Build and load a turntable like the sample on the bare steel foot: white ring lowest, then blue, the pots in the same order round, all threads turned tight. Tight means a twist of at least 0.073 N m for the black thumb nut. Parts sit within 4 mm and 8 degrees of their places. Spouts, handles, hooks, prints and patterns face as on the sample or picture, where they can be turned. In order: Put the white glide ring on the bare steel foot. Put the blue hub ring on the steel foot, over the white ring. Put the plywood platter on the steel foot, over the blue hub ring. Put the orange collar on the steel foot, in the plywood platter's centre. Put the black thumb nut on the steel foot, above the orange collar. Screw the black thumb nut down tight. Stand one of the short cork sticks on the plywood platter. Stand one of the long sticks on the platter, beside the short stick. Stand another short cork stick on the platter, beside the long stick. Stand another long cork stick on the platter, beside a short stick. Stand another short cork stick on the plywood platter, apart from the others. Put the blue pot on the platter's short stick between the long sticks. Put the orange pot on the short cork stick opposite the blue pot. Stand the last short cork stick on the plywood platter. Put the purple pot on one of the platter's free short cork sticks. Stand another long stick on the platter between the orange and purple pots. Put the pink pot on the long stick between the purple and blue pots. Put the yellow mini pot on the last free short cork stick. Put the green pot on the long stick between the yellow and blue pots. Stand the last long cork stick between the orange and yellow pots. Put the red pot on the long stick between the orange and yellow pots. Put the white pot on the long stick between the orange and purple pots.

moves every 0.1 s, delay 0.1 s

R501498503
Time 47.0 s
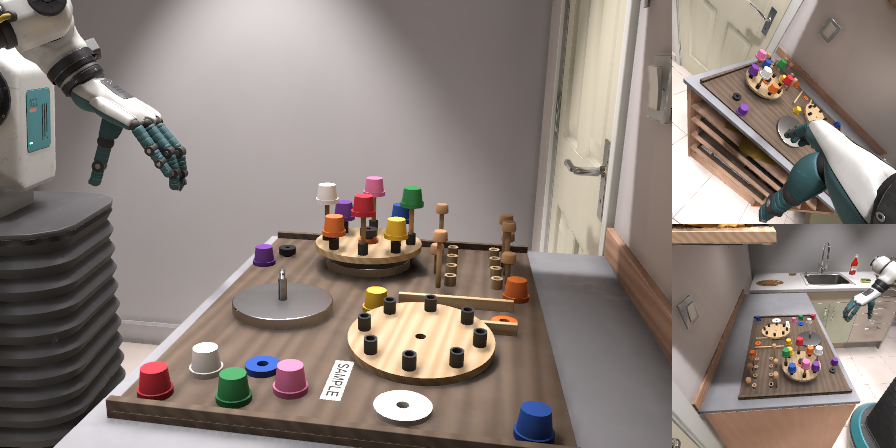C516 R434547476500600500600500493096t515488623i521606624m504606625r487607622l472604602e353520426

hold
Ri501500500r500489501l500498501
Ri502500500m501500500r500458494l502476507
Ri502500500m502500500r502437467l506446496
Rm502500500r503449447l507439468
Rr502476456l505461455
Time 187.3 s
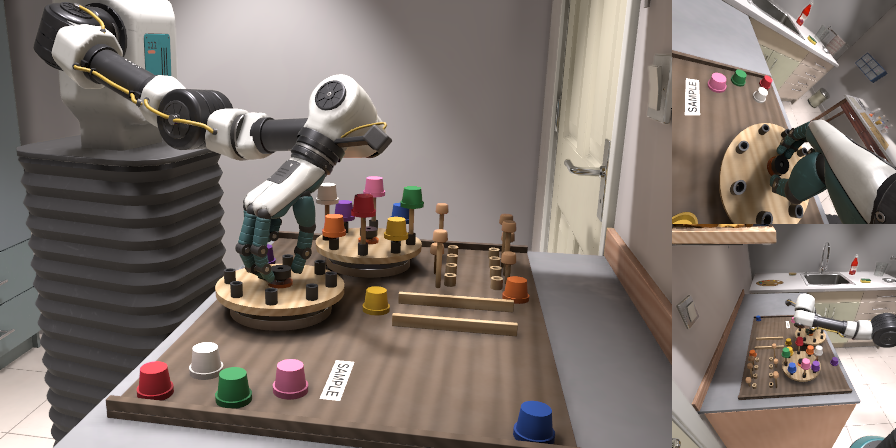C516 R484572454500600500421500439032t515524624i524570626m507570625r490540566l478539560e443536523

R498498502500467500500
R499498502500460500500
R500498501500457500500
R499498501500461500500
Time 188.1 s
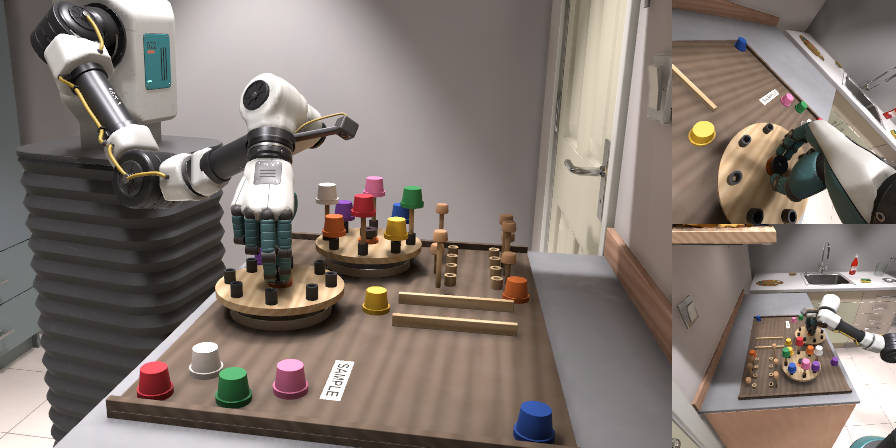C516 R484572454500600500504500400025t515527625i524566626m507566625r490540566l478539560e425558523

Rt501511497i499494498m499496498r500500497l501500498
hold
Rr500500497l501501497
Rt501512496i499493498m500495498r500500497l501500497
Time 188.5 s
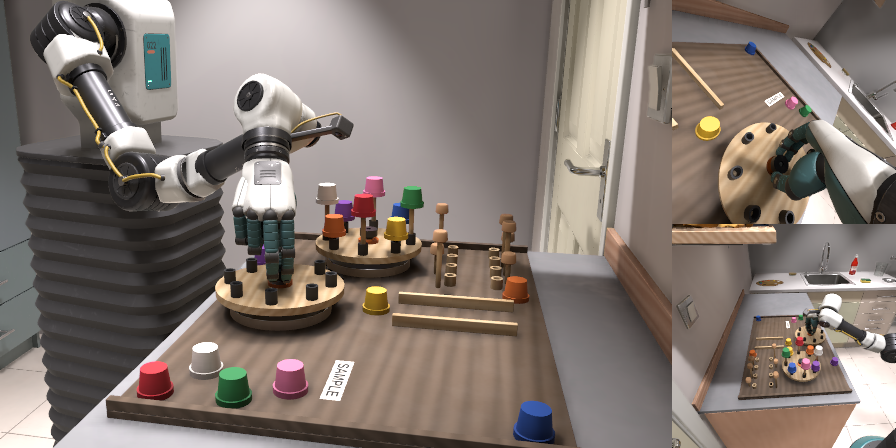C516 R484572454500600500507500400021t515529624i523566625m506565625r490540563l479539558e424558523

Rt502520493i499488496m500491496r500500497
Rt502525490i498486495m500489495r500500497l500500498
Rt502526490i498484495m500488495r500500497l500500498
Rl500500498
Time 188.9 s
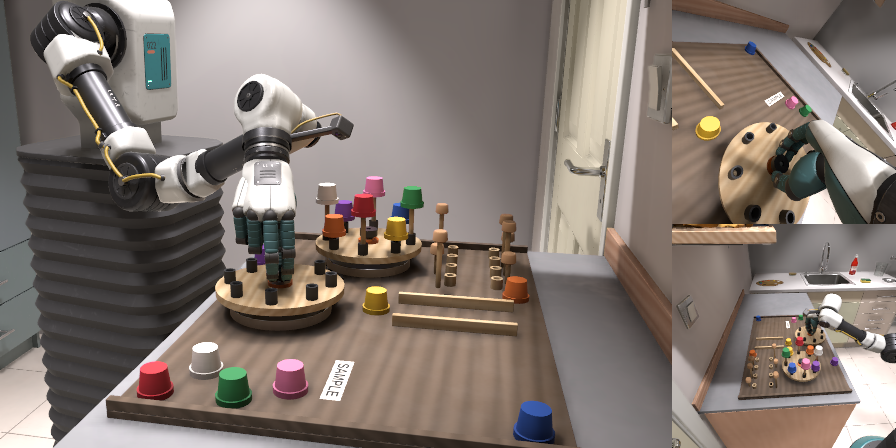C516 R484572454500600500507500400020t515530624i524565625m506564624r490540560l479539555e424558523

R499498501r500501497l500501498
Rl500501498
R500499501
R500500501
R499501501t503527490r499501499l500501499
R499502501500502500500t503530488i497484494m499487495
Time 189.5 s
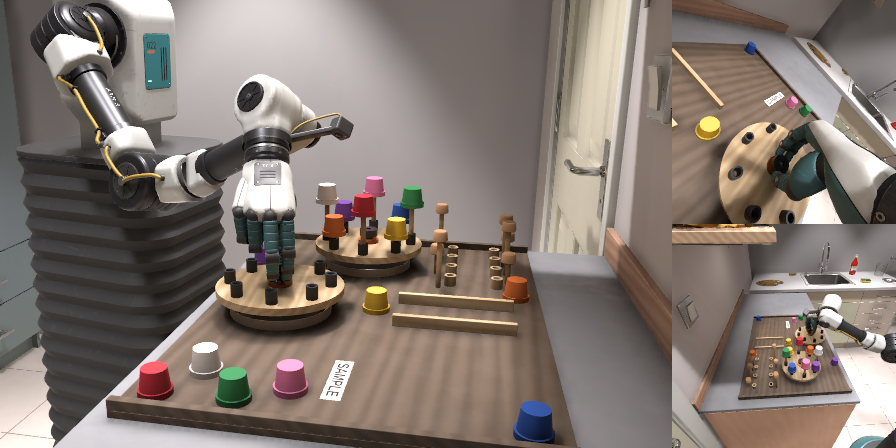C516 R484572454500600500507500400019t515530624i524564625m506563624r490541557l479540552e424558523

R500502501500505500500t504533485i497482493m499486494l500501499
R500502501500508500500r500502499
R499502501500511500500
R499501501500513500500m500485494
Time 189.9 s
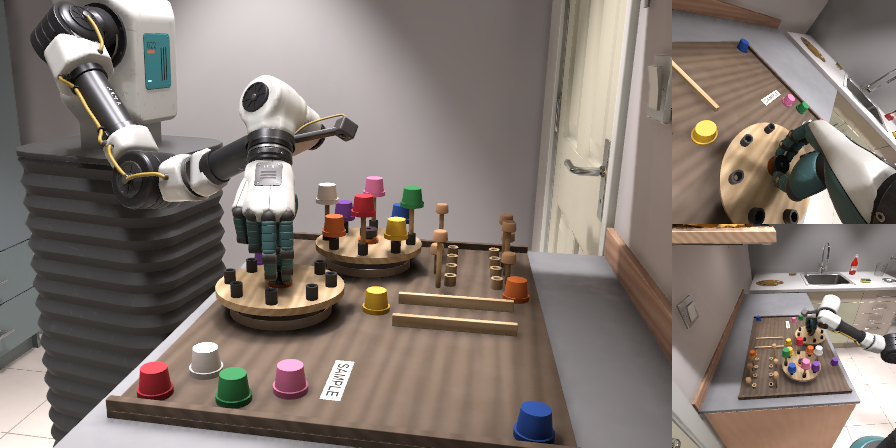C516 R484572454501600500496500400019t513530623i524563625m505563624r490543556l478541551e426557524

R499502501500514501500
R498502501500512501500
R498501501501507500500t510533485i497484494
R498501502501503500500
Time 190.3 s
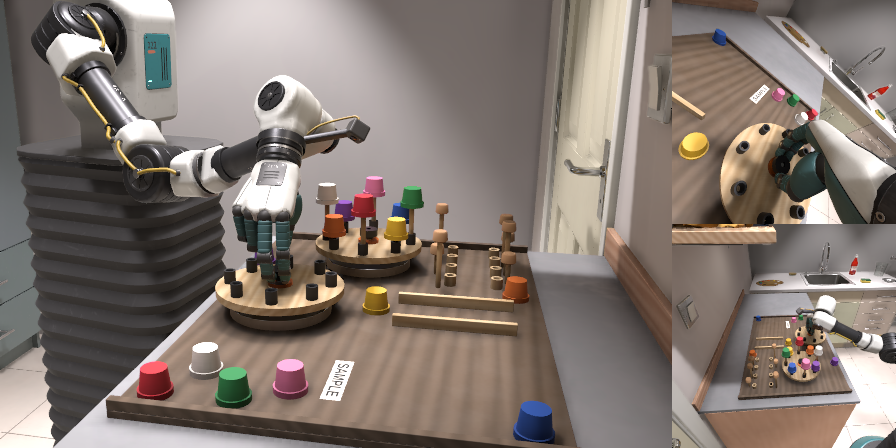C516 R484572454501600500481500402019t510530623i524563624m506564625r490543556l478541551e430554525

hold
Rt512533486m499484493
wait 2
R498502501500504501500t513534486i497483494
R498501501500507501500
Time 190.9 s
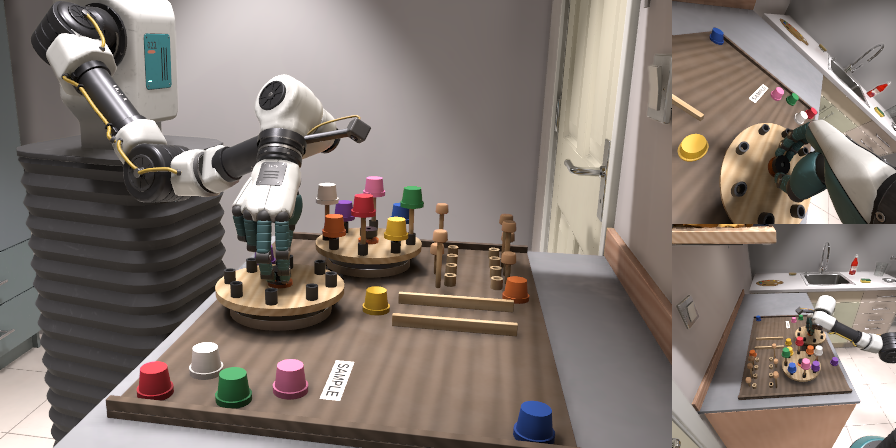C516 R484572454501600500480500402019t510530623i524563625m506564625r490543556l478541551e430554525

R498501502500507500500
R498502501500506500500t514534485
hold
hold
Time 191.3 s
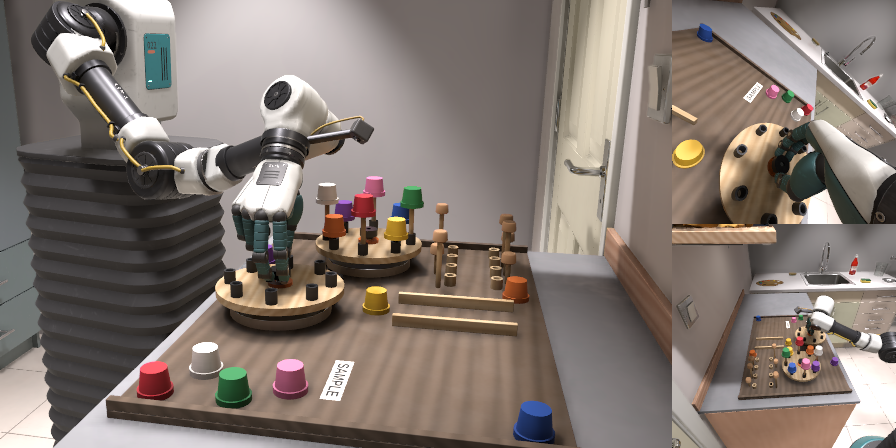C516 R484572454501600499472500404018t510530623i525563625m506564624r490543556l478541551e432553525

R498501501501502500500t516534485i496482493
hold
hold
hold
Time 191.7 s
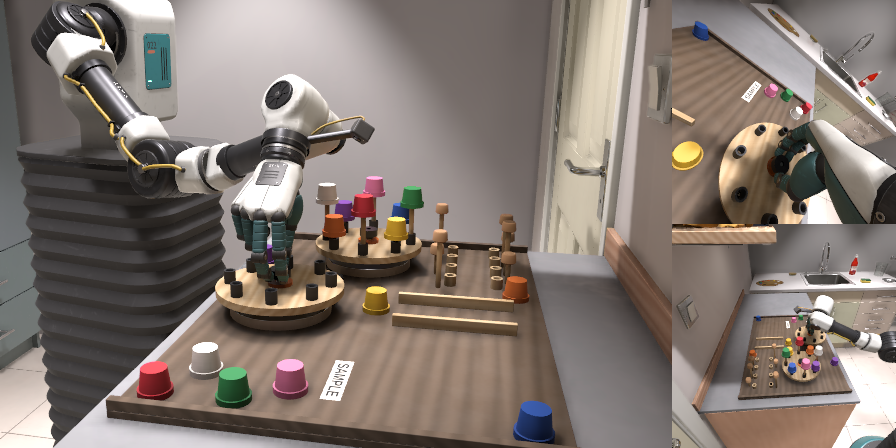C516 R484572454501600500471500404018t511530623i525563625m506563624r490543556l478541551e432553525

R499501502500500501500t516535484i495482493
R499500501
R499499501500500500500
R499499502500500500500t517535484
R499498502500500500500
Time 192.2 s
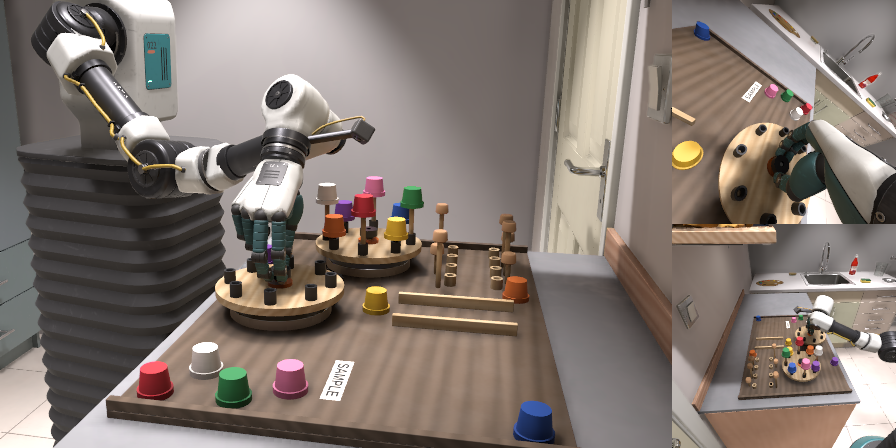C516 R484572454500600500472500404019t514529624i523564625m506563624r490543556l478541551e432553525

R499498502500500500500
R499498502500500500500
Rt504534485i497479492m500489495
Rt500533486m500491496
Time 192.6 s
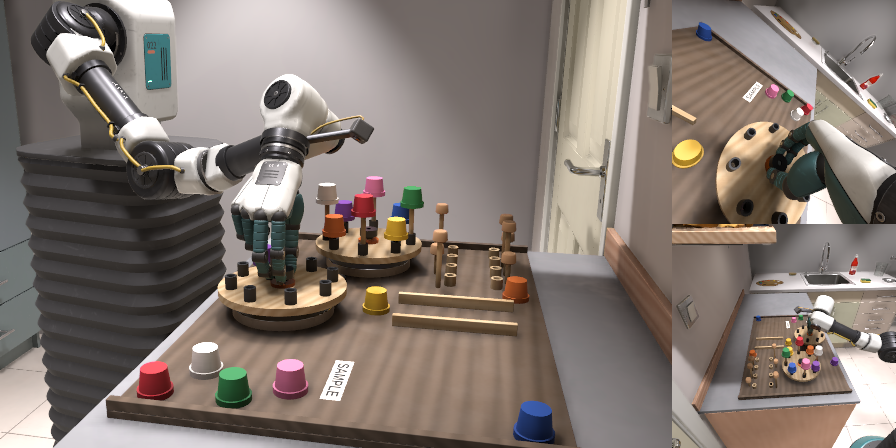C516 R484572454500600500473500404017t525530624i523565625m505559623r490543556l478541551e431553525

Rt498533486
hold
R499498501500503500500t497533486
R499497501500506500500
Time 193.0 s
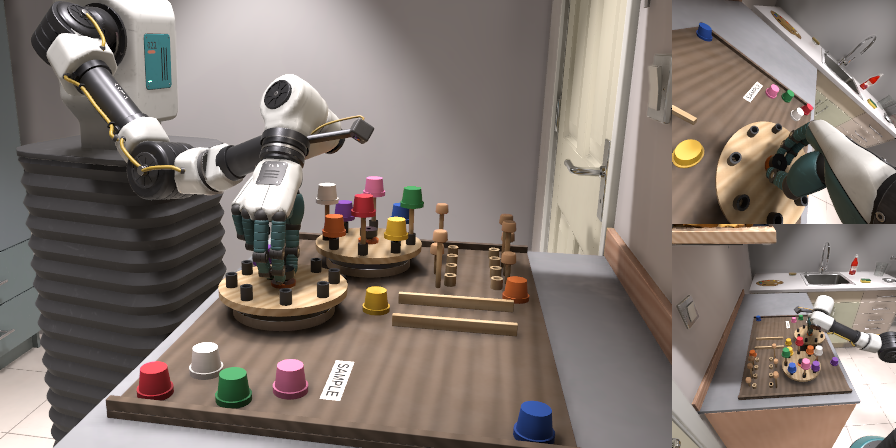C516 R484572454500600500472500404017t525530624i522565625m505559624r490543556l478541551e432553525

R499497501500506500500t496533485
R499498501500505500500
Rt496533485i499479492
R498497501t497526491i499484495m500493497
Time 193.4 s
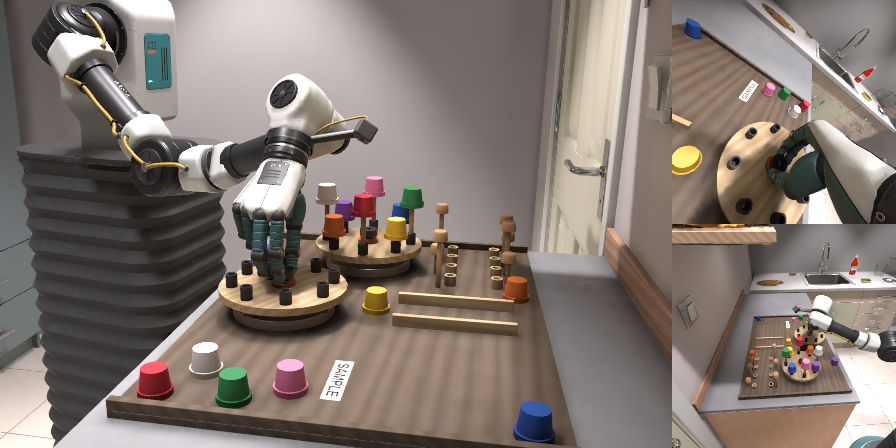C516 R484572454501600500465500406018t522530624i522565625m505560624r490543556l478541551e433551525

Rt499509498i500494499m500497499
R498496501t501499500i499501500m500501500
Rt501497500i499503500m500503500
Rt500496500i499505500m500505500
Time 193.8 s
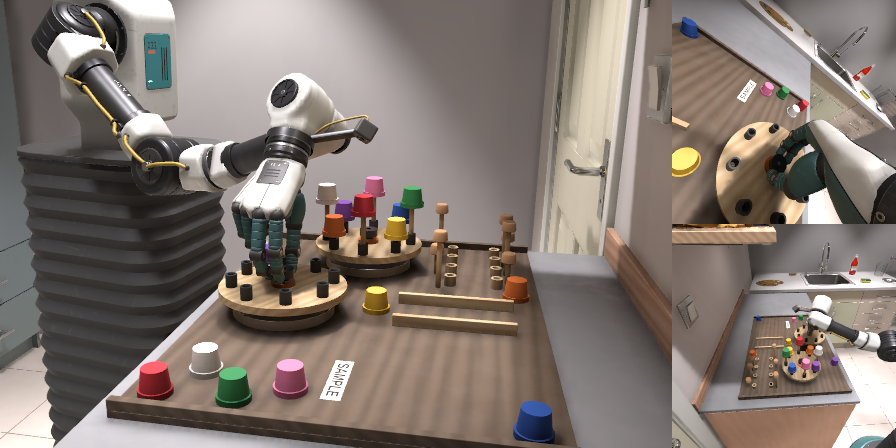C516 R484572454500600500465501406023t523527625i522567626m505562624r490543556l478541551e433551525

Rt496491499i500510499m500511500r500498504l500500503
Rt493492500i501506500m501510501l500499503
Rt494496500i502502500r500498507l501498506
Rr500500504l500499504
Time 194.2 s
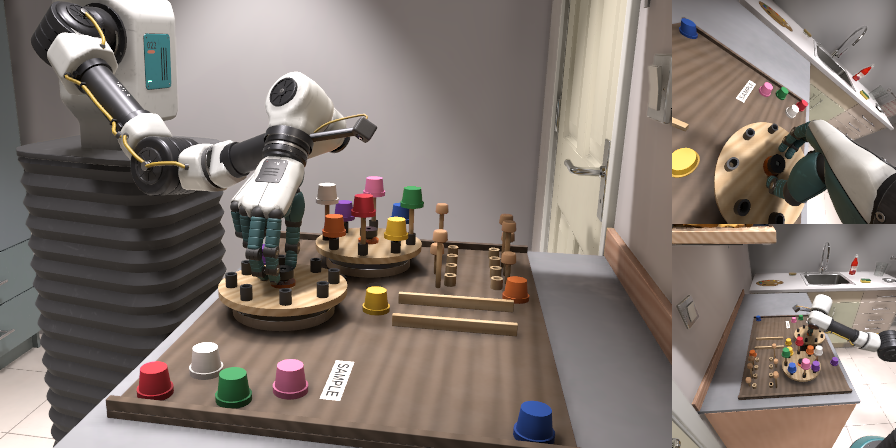C516 R484571454500600500465500406040t517519624i523575626m506573625r490541560l478540554e433551525

Rt498501500r500500504
Rr500500502l500500502
R500498502500498500500t499501500i500499500r500499503l501499503
R502499502499492500500t500505500i500497500m500498500r500499502l501499502
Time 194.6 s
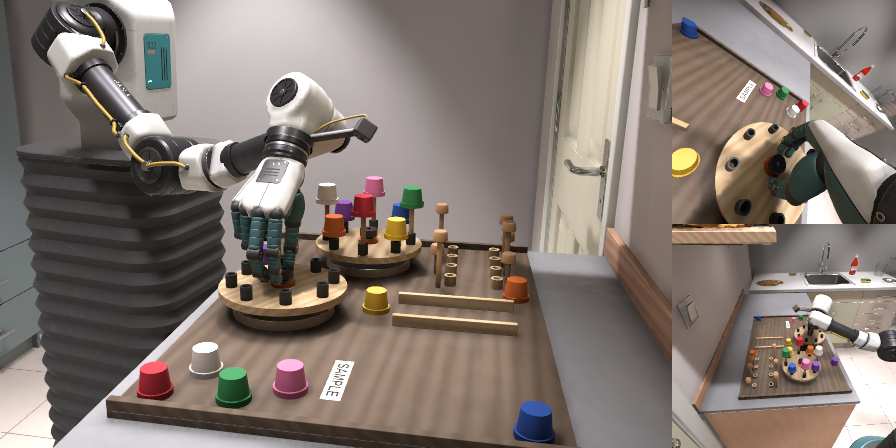C516 R484571454500600500466500406039t515520624i524573626m506573625r490541564l478539558e433551525

R503500501499484500500t500504500i500497500m500497500
R502499500500472500500t500504500m500498500
R500498501500461500500t500499500m500501500
R498498501500453500500t499500500m500499500
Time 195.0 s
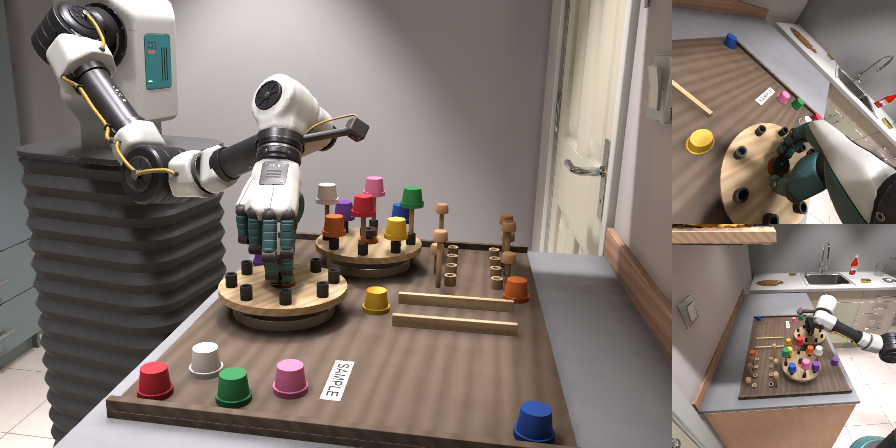C516 R485572454500600500506500400032t515524624i523570626m506571625r490540566l479539559e425557523

R499498501500449500500m500499500
R500498501500446499500
R500498502500446499500
R499497502500446499500
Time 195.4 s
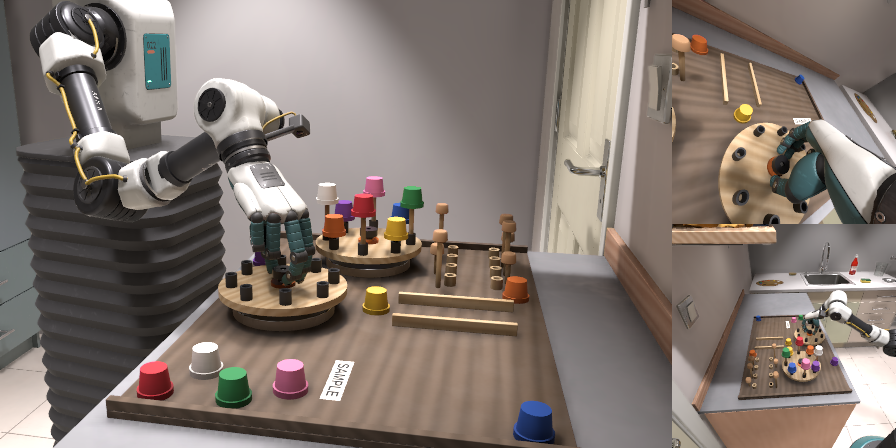C516 R485572454500600500575500434032t515523624i523570626m506570625r490540566l479539559e408559512

R499497501501446499500
R499498501501449500500
R500497501501451499500t500503500i500496500m500497500
R500497501501455499500t500505500i500495500m500495500
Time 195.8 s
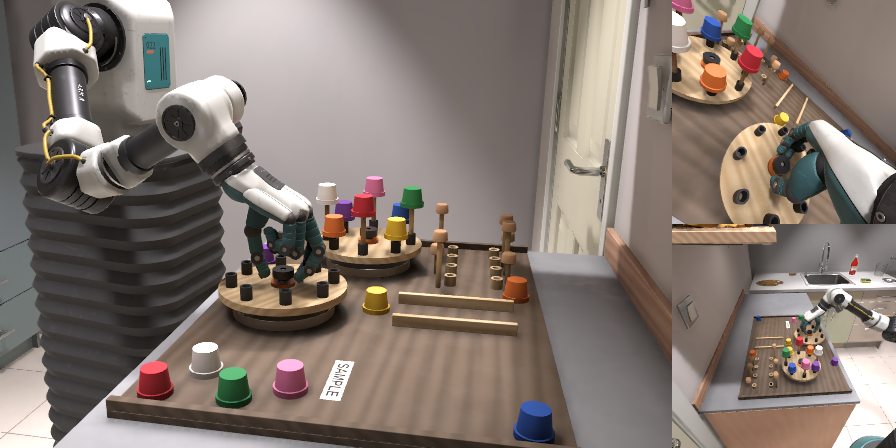C516 R485572454500600500600500506031t515524624i524570626m506569625r490540566l479539559e406548502

R500497501500461499500i500495500
R499497502500472499500t501502500i500498500m500499500
R499497502500482500500t500506498i500498499m500499499r500500499l500500499
Rt500510498i500497499m500498499r500500497l501500497
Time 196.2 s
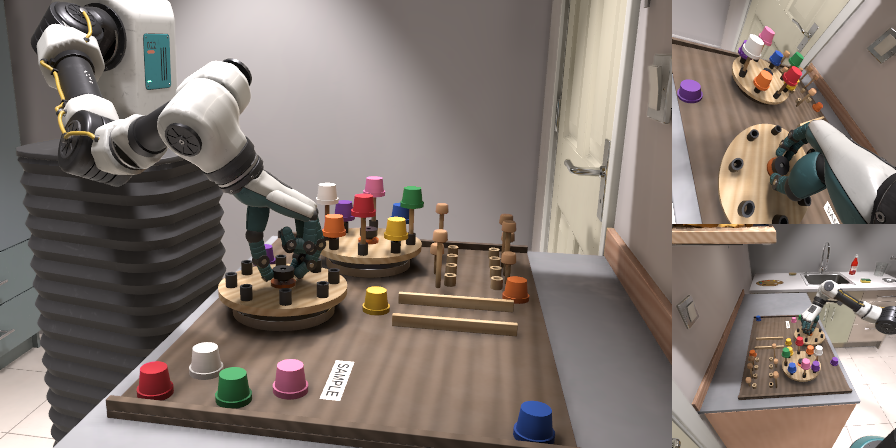C516 R485572454500600501587499548024t516527624i523565625m506566625r490540565l479539559e416538500

Rt499507498i500498499m500498499
R500498502499503500500t499507498i500497499m500497499r500500497l501501497
R500498502500506500500t499508498r500500497l501501497
R499498501500511500500i499497499m500496499
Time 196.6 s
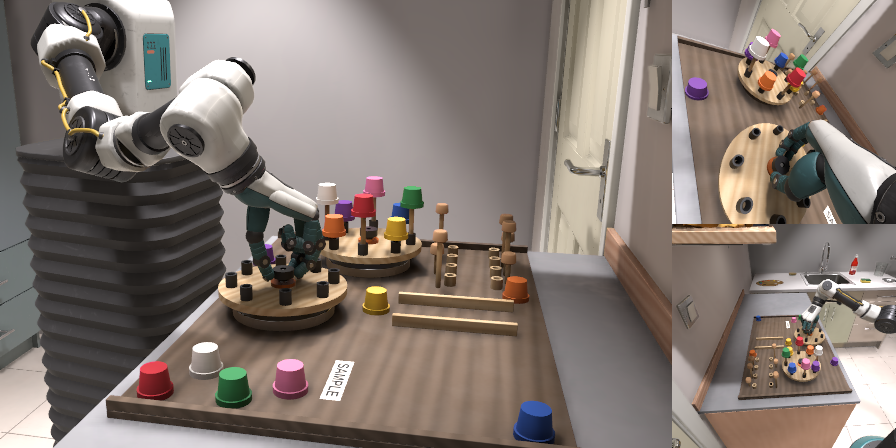C516 R485572454500600501589500546022t516528624i524564625m506565624r490540562l479540555e415539500

R499498501500516500500t500510498r500500497l500500498
R500498502500523500500i499497500l500500498
R500499501500529500500t502511497i499496499r500501497l500500498
R499499501499535500500m500495498l500501498
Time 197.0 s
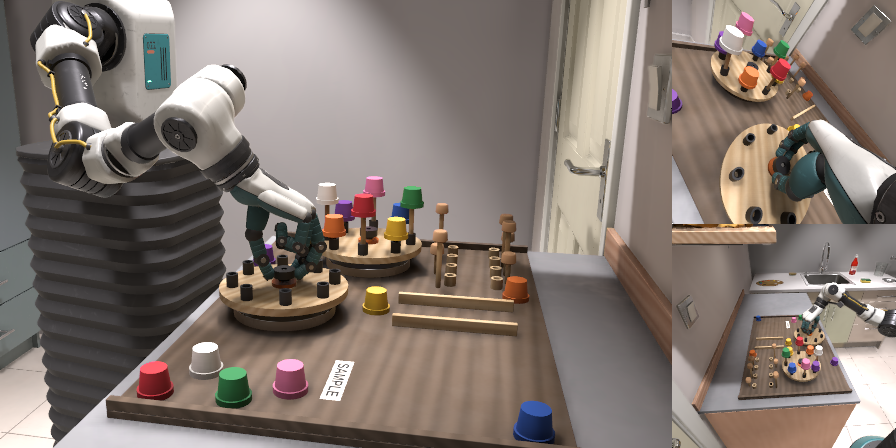C516 R485572454500600501599500515022t513529624i523564625m507566625r490540558l479540553e407547501

R499499501499541500500t505510498m499494498
R499499502500544500500m499493497r499501499
R500499502500545500500
R500499502500544500500t509510498r500501499l500501499
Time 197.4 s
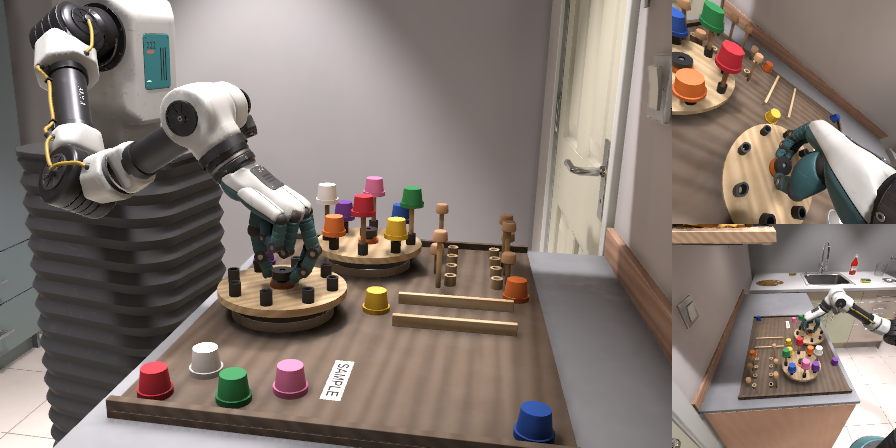C516 R485572454500600500588500453021t511529624i523562624m506566625r490541557l479541552e405556508

R500499502500544500500
R500499502500545500500
R500499502500544501500t509510498m500493498r499501499
R499498502500541501500
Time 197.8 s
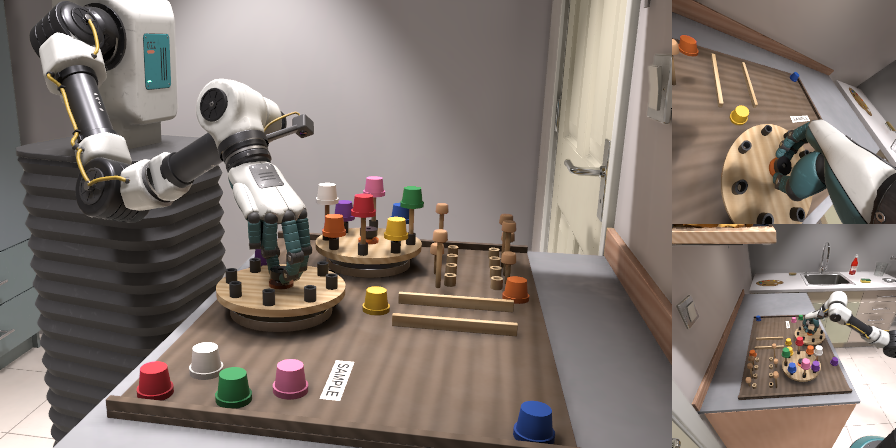C516 R485572454501600500541499409021t512529624i523562624m506566625r490542556l478542551e417560519

R499498502500539501500
R500499501500535501500
R500499501500531501500
R499498502500525501500
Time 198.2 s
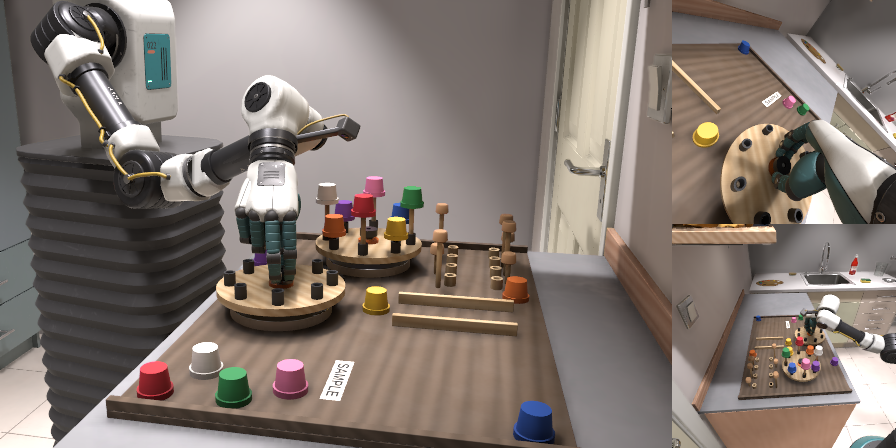C516 R485572454500600499490499401021t514529624i523563624m507566625r489543556l478542551e429555525

R499498502500519500500
R499498502500514500500
R500499502500509500500
R500498502500505500500
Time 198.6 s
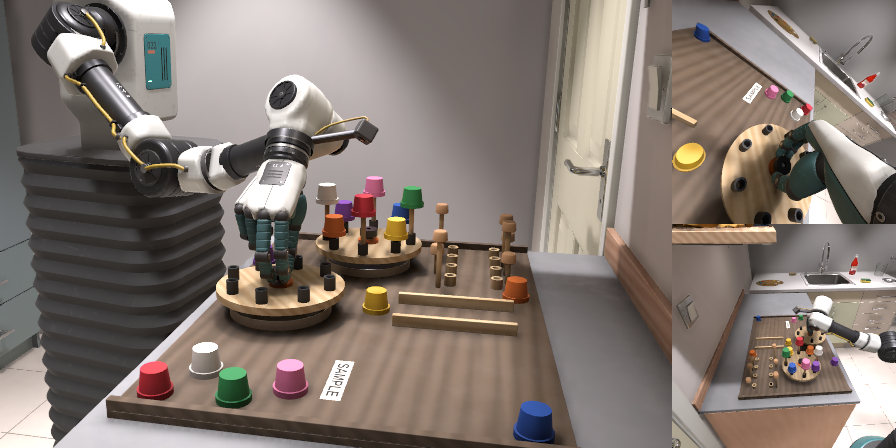C516 R485572454500600499468499405021t515529624i523563624m507566625r489543556l478542551e433552525

hold
R499499501
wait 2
R499498501501504500500
R499498501501509500500
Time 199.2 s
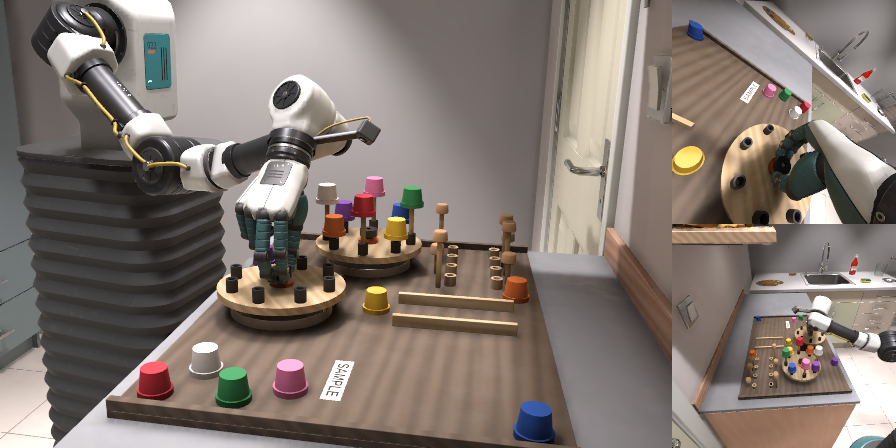C516 R485572454500600499466500406021t515529624i523563624m507566625r489543556l478542551e434551525

R499498501500514500500
R499498502500518500500
R499498502500521500500
R499498502500522500500
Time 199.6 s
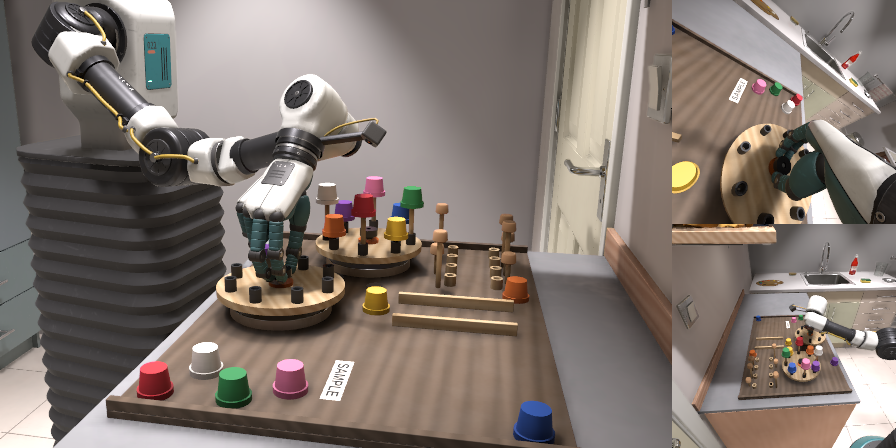C516 R485572454500600500446500416021t514529624i523563624m507566625r489543556l478542551e439544525

R499498502500520500500
R499498502500516500500
R498498502500512500500
R498498501500507500500
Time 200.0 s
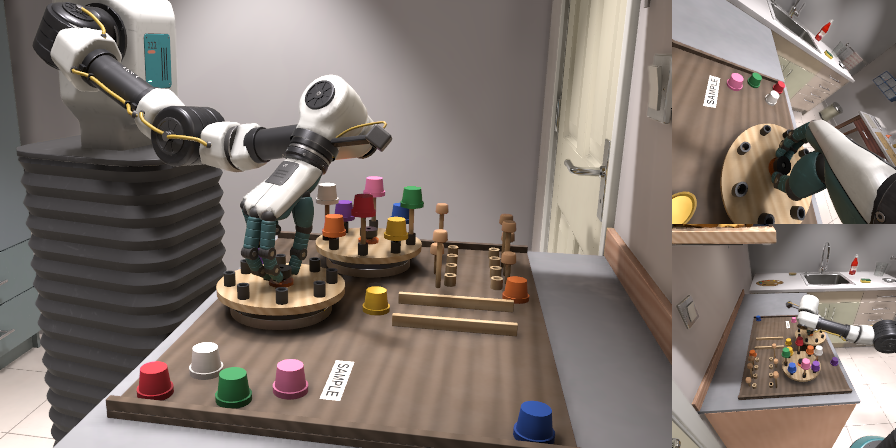C516 R485572454500600500426500433021t514529624i523563624m507566625r489543556l478542551e443536523

R499498501500503500500
hold
hold
hold
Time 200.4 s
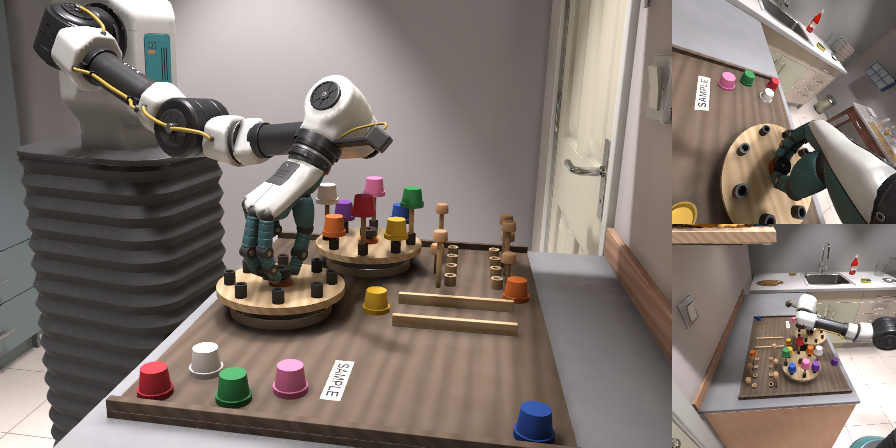C516 R485572454500600500423500436021t514529624i523563624m507566625r489543556l478542551e444535523

hold
R499498502500503500500
R499498502499506500500
R499498501499507500500
R499497501500508500500
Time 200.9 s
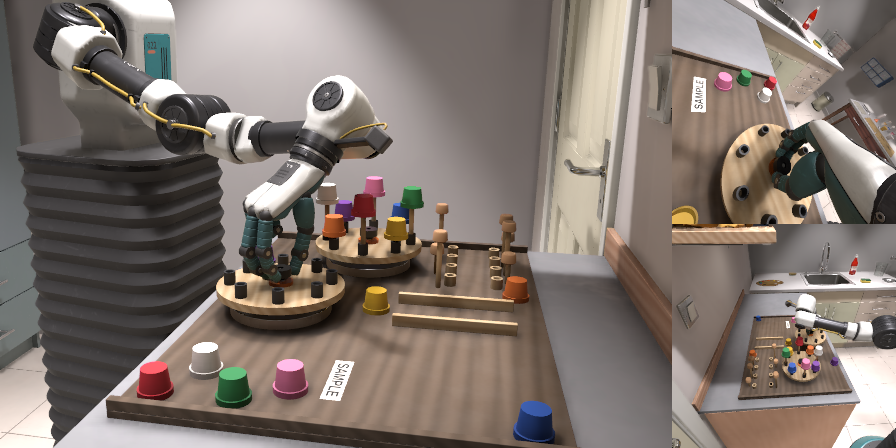C516 R485572454500600500419500441021t514529624i523563624m507566625r489543556l478542551e445532523

R498497501500508500500
R498498502500506500500
R499498502500503500500
R499497502t505508498i499498500m499495498
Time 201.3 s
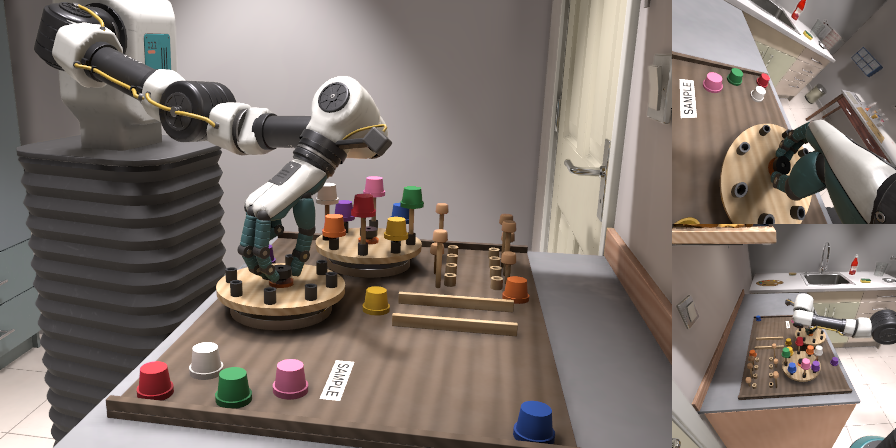C516 R485572454500600500415500448021t515529624i523563624m507566625r489543556l478542551e447528522

Rt502503500i500499500m500498500
R499496502t500499500i500501500m500501500
Rt500497500i500503500m500503500
Rt500495500i500505500m500505500
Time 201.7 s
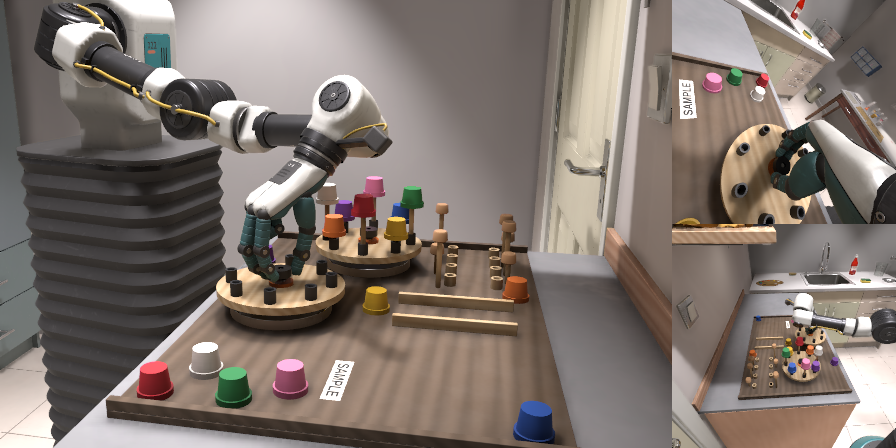C516 R485572454500600500415500448025t515527625i524565625m507568625r489543556l478542551e447528522

Rt500491500i500511500m500509500r500500503l500498504
Rt500493500i500508500m500506500r500499503l500499503
Rr500498507l501498506
Rr500499503l501499503
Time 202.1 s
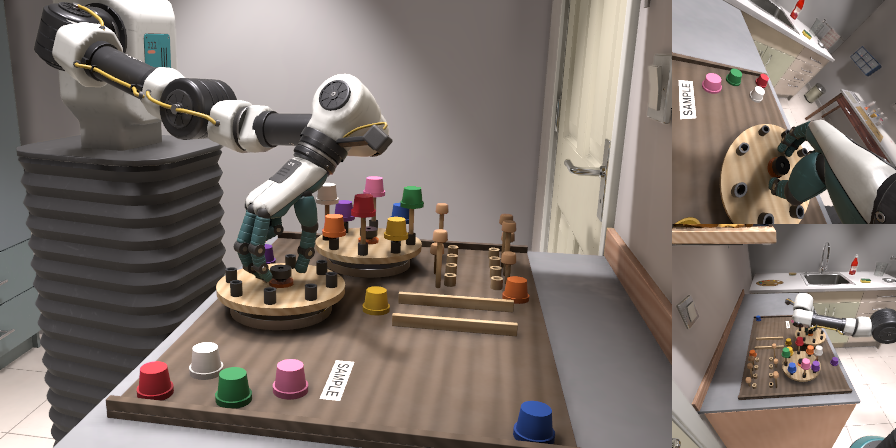C516 R485571454500600500415500448041t515519624i523574625m507575625r490541560l478540554e447527522

hold
Rr500500502l500500502
R499498502500499500500
R499498502500493500500i500501500
R499498502500485499500r500500502l501500502
